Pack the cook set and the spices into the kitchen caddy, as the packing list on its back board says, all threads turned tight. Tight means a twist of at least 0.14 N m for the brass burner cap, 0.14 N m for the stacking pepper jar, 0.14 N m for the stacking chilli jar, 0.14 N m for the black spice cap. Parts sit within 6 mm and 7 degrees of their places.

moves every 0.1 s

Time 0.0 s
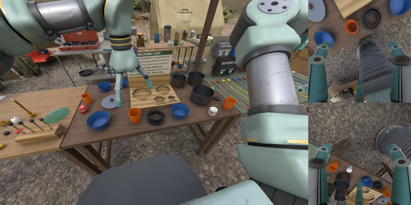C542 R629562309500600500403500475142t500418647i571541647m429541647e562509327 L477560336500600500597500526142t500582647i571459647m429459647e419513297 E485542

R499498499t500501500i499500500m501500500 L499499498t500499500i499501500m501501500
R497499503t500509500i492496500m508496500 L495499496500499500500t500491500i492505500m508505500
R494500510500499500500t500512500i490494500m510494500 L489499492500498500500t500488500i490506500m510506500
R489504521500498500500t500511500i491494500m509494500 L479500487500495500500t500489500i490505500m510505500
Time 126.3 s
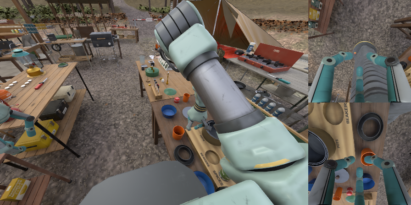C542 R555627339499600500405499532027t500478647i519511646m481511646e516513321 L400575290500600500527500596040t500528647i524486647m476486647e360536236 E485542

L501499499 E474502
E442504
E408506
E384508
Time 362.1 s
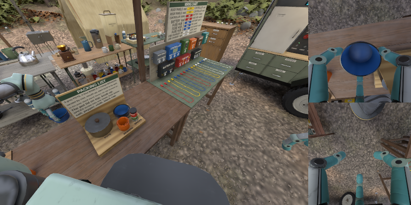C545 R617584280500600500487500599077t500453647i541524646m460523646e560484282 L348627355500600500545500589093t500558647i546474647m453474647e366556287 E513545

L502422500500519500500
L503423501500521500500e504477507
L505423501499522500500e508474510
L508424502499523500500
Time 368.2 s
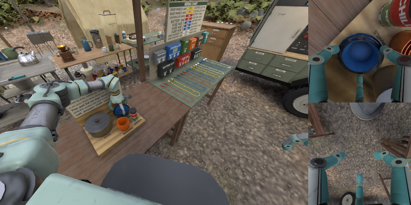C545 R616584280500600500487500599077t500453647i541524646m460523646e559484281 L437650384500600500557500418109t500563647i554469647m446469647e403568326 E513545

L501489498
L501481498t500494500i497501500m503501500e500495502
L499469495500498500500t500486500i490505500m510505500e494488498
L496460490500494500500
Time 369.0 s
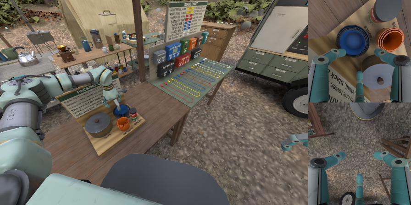C545 R616585279500600500487500599077t500453647i541524646m460523646e560484281 L432631373500600500568500426077t500549647i540477647m461477647e390559318 E513545

L470475438499480500500t500496500i497502500
L468481436500478500500t500495500
L466485437500477500500t500497499i496502499m504502499
L464489437499476500500t500494499i491505498m509505498
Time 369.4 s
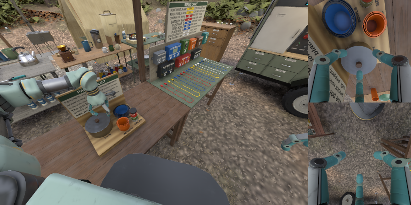C545 R616585280500600500487500599077t500453647i541524646m460523646e560484282 L421624353500600500584500445070t500544647i537479647m463478647e374556300 E513545

L462491439499476500500t500499500i501500500m500501500
L460493440499475501500i503499501m498499501
L458494442499474501500m496498501
L457495444500474500500
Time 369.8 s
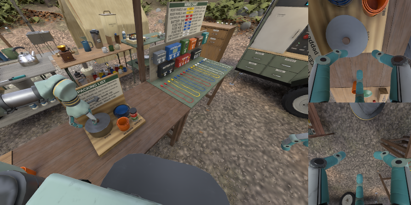C545 R617585280500600500487500599077t500453647i541524646m460523646e560485282 L409622335500600500595500469067t500542646i536480647m464480647e363556278 E513545

L455496446500474500500e484503429
L452496448500474500500e489505428
L450496450499474500500e493506429
L448497452499474500500e498503432
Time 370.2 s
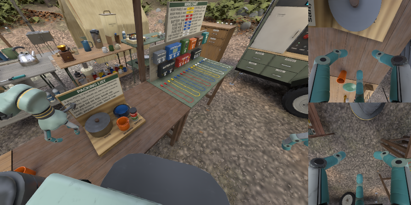C545 R617584280500600500487500599077t500453647i541524646m460523646e560484282 L391620315500600500600500504068t500542646i537479647m463479647e358557253 E513545

L446498454499475501500e502501436
L444499456500475501500e506500440
L442500458500476501500e508499444
L440502459500476501500e510501451
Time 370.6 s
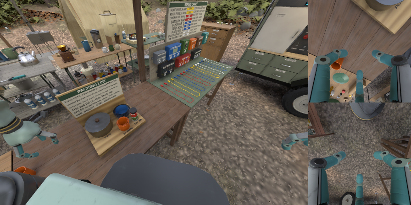C545 R617584280500600500487500599077t500453647i541524646m460523646e560485282 L372621300500600500594500533068t500542646i537479647m463479647e359557231 E513545

L439505461500477501500e510502460
L438508462500479500500e509504470
L439513465500481500500
L442518468500483501500
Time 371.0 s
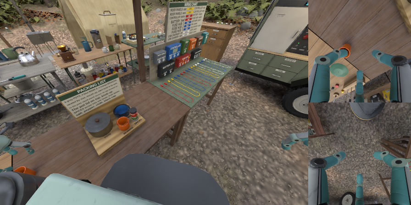C545 R617584280500600500487500599077t500453647i541524646m460523646e560485282 L350624288501600500583500556068t500542646i537479647m463479647e363558219 E513545

L452525474500485501500
L463528481500488501500e501516500
L478527488500492501500
L489523494500495501500
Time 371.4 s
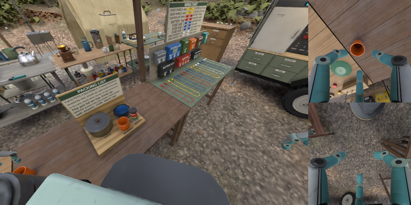C545 R617584280500600500487500599077t500453647i541524646m460523646e560485283 L336633281500600500573500568068t500542646i537479647m463479647e364562217 E513545

L496514497
hold
hold
hold
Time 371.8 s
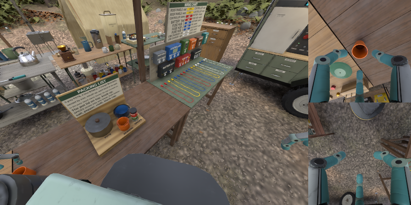C545 R617584280500600500487500599077t500453647i541524646m460523646e560485283 L335637280500600499572501570068t500542646i537479647m463479647e364564217 E513545

L501505499
L500513499500499500500
L500522499
L500528499e501518504
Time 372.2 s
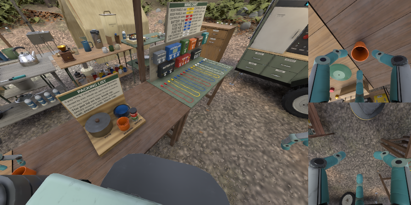C545 R617584280500600500487500599077t500453647i541524646m460523646e560485283 L335641280500600499571501570068t500542646i537479647m463479647e363566218 E513545

L501528499
L501524499
L501517499
L501511499
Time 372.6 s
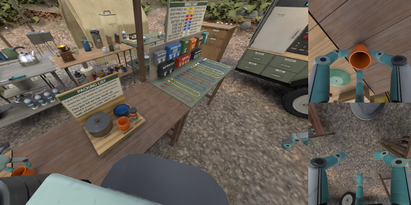C545 R617584280500600500487500599077t500453647i541524646m460523646e560485282 L335650280500600499571501570068t500542646i537479647m463479647e364571219 E513545

L501506499
hold
hold
Lt500496500i496502500m504502500
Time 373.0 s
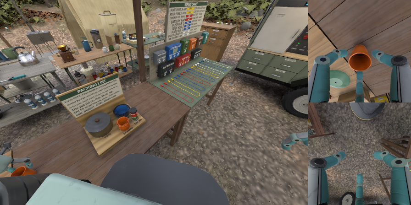C545 R617584280500600500487500599077t500453647i541524646m460523646e560485282 L335652280500600499571501570068t500542646i537479647m464479647e364572219 E513545

Lt500488500i489506500m511506500
Lt500488500i489506500
Lt500495500i496502499m504502499
Lt500498499i495503498m504503498
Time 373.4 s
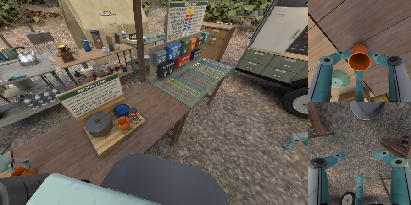C545 R617584280500600500487500599077t500453647i541524646m460523646e560485282 L335652280500600499571501570053t500534647i530483647m470482647e364572219 E513545

Lt500495497i491505496m509506496
Lt500492497i489506496m511507496
hold
hold
L501492499
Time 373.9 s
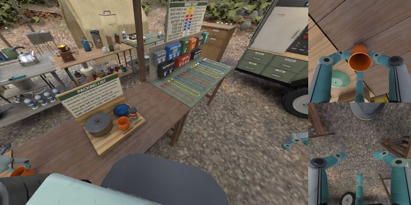C545 R617584280500600500487500599077t500453647i541524646m460523646e560485282 L335652280500600499571501570051t500534646i529484646m470483646e364572219 E513545

L502485499500501500500
L505473501500503500500
L511464506501506500500e498483498
L524458514501510500500e497481501
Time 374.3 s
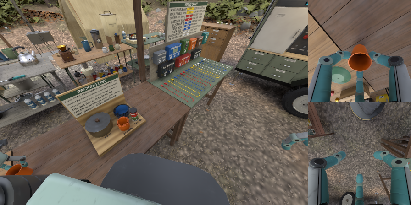C545 R617584280500600500487500599077t500453647i541524646m460523646e560485282 L337643282500600500574500567051t500534646i529484646m470483646e364568218 E513545

L536456522500514500500e496481505
L547459529500518500500e494482513
L554463534500521500500e492483521
L558469536500523500500e491486528
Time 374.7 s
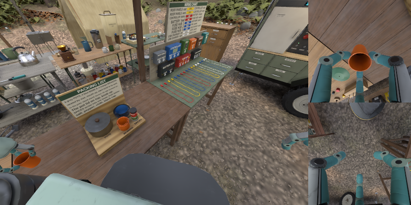C545 R617584280500600500487500599077t500453647i541524646m460523646e560484283 L352629292499600500587501550051t500534646i529484646m470483646e362561221 E513545

L560474536500524499500e491491534
L560477536500525499500e491493540
L560480537500526499500e492495547
L560484537500527500500
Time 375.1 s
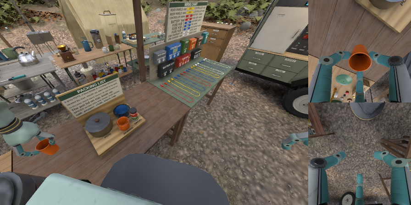C545 R617584280500600500487500599077t500453647i541524646m460523646e560485282 L373623305500600500598500522051t500534646i529484646m470483646e359559234 E513545

L561485538500527500500i491506497
L561487537500527500500
L561489537500528499500
L561490537500528499500
